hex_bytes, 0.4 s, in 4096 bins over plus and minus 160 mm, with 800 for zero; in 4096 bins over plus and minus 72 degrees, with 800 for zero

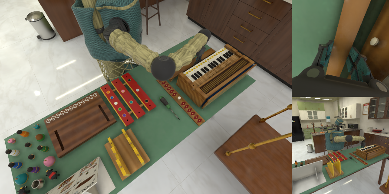R 374 848 805, 0 100 0, 58 0 -81, 50. Base. Camera 890, -1 87 49, 100 1 0

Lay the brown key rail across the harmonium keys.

7FD7FE4F6800800800BAE800800800
